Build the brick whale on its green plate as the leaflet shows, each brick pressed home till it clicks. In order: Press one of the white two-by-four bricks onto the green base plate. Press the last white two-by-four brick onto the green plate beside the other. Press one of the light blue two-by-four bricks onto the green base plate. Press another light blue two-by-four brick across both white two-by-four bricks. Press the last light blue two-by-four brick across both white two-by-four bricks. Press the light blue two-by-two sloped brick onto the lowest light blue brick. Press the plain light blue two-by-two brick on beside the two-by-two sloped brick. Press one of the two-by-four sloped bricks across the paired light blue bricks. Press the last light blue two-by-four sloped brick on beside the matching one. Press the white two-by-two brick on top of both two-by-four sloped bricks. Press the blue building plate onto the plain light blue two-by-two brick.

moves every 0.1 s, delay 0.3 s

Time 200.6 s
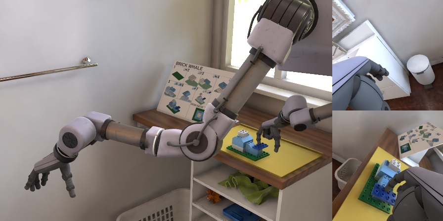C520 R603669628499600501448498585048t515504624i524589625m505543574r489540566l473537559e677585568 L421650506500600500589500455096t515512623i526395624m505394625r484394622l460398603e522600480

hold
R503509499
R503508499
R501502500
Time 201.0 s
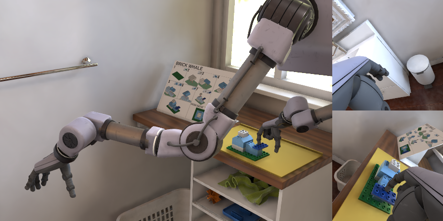C520 R603669628497600502448497585048t515504624i524590625m505543574r489540566l473537559e678584568 L421650506500600500589500455096t515512623i526395624m505394625r484394622l460398603e522600480

R500495500
R500489498i500499501
R503483495
R508473487i500500499
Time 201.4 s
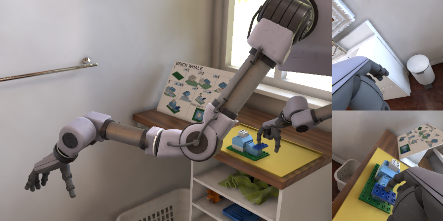C520 R603669628499600501448499586048t515504624i524590626m505543574r489540566l473537559e678584568 L421650506500600500589500455096t515512623i526395624m505394625r484394622l460398603e522600480

R511462481i500500499
R511457479
R509459482
R507468488
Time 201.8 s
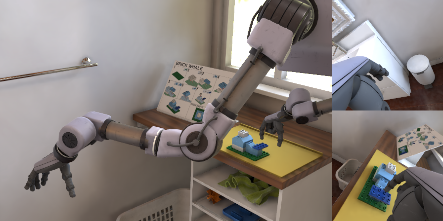C520 R606657623500600500448500586048t515504624i524589625m505543574r489540566l473537559e681577561 L421650506500600500589500455096t515512623i526395624m505394625r484394622l460398603e522600480

R503481494
R499492499
hold
R500500500
